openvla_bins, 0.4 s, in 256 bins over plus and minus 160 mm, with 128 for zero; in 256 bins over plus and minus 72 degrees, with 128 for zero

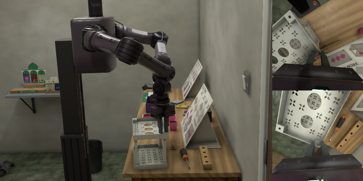R 128 187 1737, 5 97 23, 86 -16 49, 21. L 127 131 1967, 5 97 23, 60 -22 77, 21. Base. Camera 787, -5 -97 -23

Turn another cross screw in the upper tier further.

130 129 125 127 113 124 0 128 128 125 127 112 124 0 128 128 128
